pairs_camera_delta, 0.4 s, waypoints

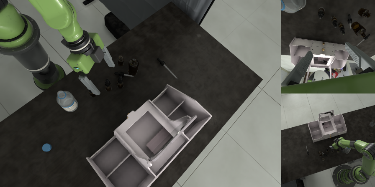R -122 -55 604, 25 53 81, 34 -83 44, 104. Camera 766, 11 -34 -93

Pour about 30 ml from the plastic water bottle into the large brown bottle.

position x=-23 y=+20 z=+3 rotation rx=+0.3 ry=+0.5 rz=-8.9
